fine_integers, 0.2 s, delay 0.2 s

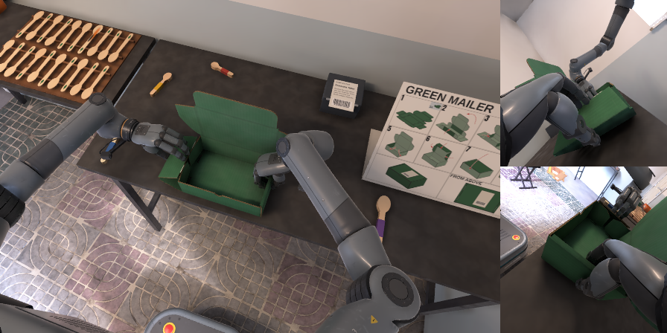R 601 -112 812, -5 -8 -100, -8 99 -8, 3, tips 16 36 122, 24 56 122, 6 55 123, -13 53 120. L 586 154 851, 2 -75 -66, 0 66 -75, 57, tips 15 3 124, 26 -69 126, 6 -72 127, -13 -56 119. Base. Camera 209 -184 1659, 45 15 -88, 32 -95 0
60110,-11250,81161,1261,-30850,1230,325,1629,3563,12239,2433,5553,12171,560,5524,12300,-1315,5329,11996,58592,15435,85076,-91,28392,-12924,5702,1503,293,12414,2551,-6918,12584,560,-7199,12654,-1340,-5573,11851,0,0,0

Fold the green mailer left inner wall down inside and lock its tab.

60169,-11046,80744,1298,-30822,1121,0,2078,6685,10737,2246,3827,11312,560,5011,12094,-1326,4964,11835,58682,11879,85871,106,29034,-11544,605,1806,-3665,12392,2348,-4336,11575,560,-5369,11944,-1365,-5615,11903,5,0,-5
